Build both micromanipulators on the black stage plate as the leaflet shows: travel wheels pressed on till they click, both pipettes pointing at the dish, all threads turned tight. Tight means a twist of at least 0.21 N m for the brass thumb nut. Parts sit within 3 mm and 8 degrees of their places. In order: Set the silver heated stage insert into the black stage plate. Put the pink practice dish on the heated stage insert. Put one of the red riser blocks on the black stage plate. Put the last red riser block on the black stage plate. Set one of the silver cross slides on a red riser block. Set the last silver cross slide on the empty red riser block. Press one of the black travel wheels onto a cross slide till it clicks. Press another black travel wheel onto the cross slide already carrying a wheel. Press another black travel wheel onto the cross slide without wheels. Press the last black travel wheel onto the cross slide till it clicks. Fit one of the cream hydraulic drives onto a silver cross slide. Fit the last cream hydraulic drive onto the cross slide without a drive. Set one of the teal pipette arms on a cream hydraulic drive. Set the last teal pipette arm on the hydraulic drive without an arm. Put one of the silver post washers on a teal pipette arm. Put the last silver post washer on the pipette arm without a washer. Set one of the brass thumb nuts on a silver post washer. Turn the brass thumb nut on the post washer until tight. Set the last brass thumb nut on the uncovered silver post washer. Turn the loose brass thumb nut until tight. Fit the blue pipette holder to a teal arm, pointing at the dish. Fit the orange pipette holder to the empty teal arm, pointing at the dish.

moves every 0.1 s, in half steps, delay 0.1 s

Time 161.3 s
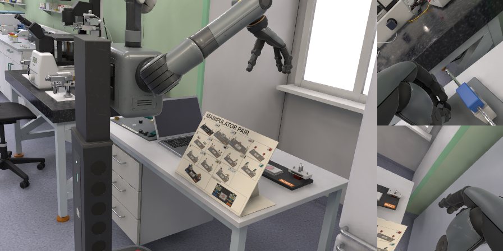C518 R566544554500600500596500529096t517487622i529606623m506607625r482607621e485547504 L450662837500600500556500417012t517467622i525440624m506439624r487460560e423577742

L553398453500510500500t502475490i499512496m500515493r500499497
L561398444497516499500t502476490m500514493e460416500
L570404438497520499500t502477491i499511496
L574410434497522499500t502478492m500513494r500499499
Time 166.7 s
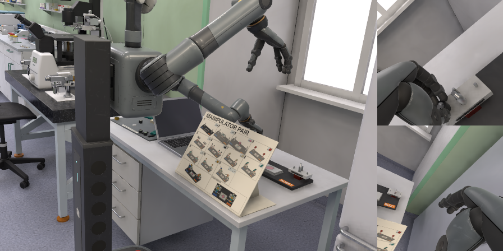C518 R566545553500600500596500529096t517487622i529606623m506607625r482607621e485547504 L591659683500600500417500444012t517468622i525440624m506438624r486457556e489590706

hold
L500502500
hold
hold
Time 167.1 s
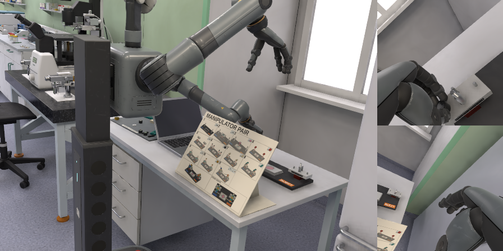C518 R566545553500600501596500529096t517487622i529606623m506607625r482607621e485547504 L591660683500600500417500444012t517468622i525440624m506438624r486457556e489591705

L500510500
L500516500
L500520500
L500522500500500500500
L500520500t503475490m500516492
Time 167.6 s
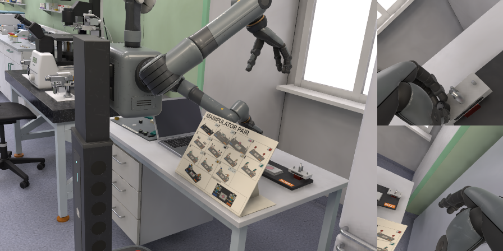C518 R566544553500600501596500529096t517487622i529606623m506607625r482607621e485547504 L591661683501600500417500444012t516468622i525441623m506439624r486457556e489591705

L500520500t503473489i499510496
Lt503472489i499511496m500516492
Lt504471488
Lt504470487m500516492
L500510500
L500504500t503477491i499508497m500513494
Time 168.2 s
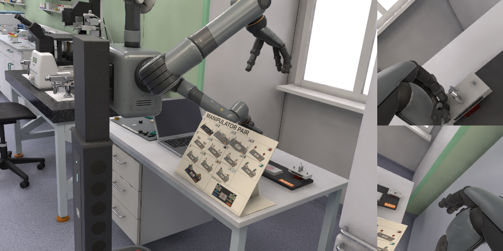C518 R566544553500600501596500529096t517487622i529606623m506607625r482607621e485547504 L591661683501600500417501444012t516468622i525441623m506439623r486457556e489592705

L500504500t501492498i500503499m500505498
Lt500501500i500499500m500499500
Lt500501500
L499504498t500501500i500498500m500498500
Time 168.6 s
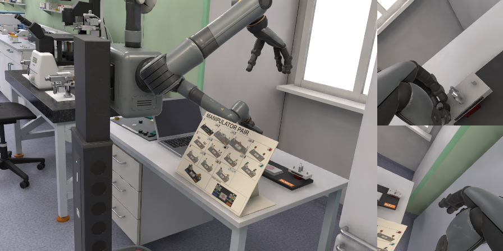C518 R566545553500600501596500529096t517487622i529606623m506607625r482607621e485547504 L591661683500600500417500444015t516471623i525440623m506438623r486457556e489592705

Lt500502500i500498500m500498500
Lt500503500i500497500m500497500
Li500497500
L500496500
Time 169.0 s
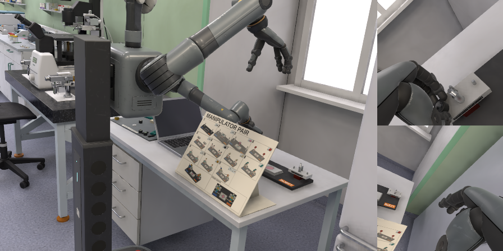C518 R566545553500600501596500529096t517487622i529606623m506607625r482607621e485547504 L591661683500600500417500444021t516473623i525437623m506435623r486457556e489592705

L501478502
L502456508t500503500i500496500m500497500r500502504e500476518
L505436536t500504501i501494501m500495501r500503506e497464533
L507428568m500495501r500502507e489462541
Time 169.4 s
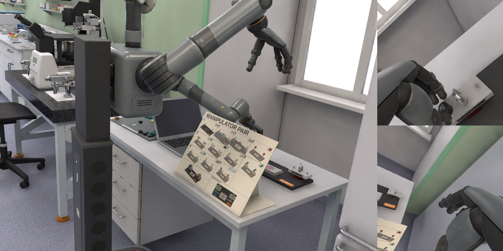C518 R566545553500600501596500529096t517487622i529606623m506607625r482607621e485547504 L591655684500600500417500444026t516475623i525433623m506432623r487458559e488587709

L507434597500502500500i500496501r500501506e481464547
L505448616500504500500t501501500e477466548
L500460628500508500500m500499500r500500502e472470548
L496468630498510501500r500500501e470474542
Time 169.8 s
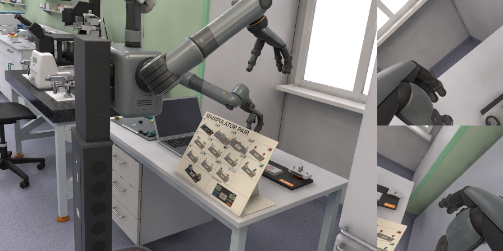C518 R566545553500600501596500529096t517487622i529606623m506607625r482607621e485547504 L593641710500600500416501447033t517478624i526428625m506428624r487460566e483580719

L489476629498512501500e468478539
L483480630500514500500e471478535
L475484629500516500500
L468490628500518500500
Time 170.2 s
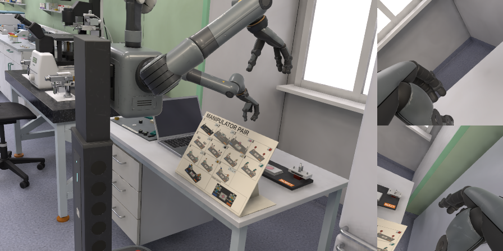C518 R566544553500600501596500529096t517487622i529606623m506607625r482607621e485547504 L589636738500600500410500456034t517478623i526428625m506428624r487460566e477575727

L460494625500520500500
L453496625499520498500
L443498618499520498500
L435502616500520500500
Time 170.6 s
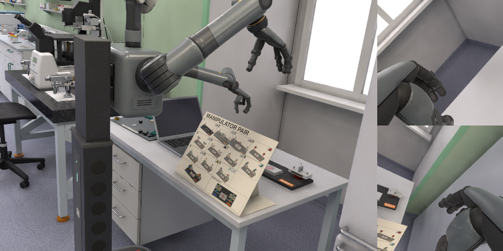C518 R566545553500600501596500529096t517487622i529606623m506607625r482607621e485547504 L581636762500600499405500468034t517478623i526428625m506428624r487460566e471574731

L425506609501522502500
L418508600500524500500
L407510592502524499500e479496515
L398512583502524499500
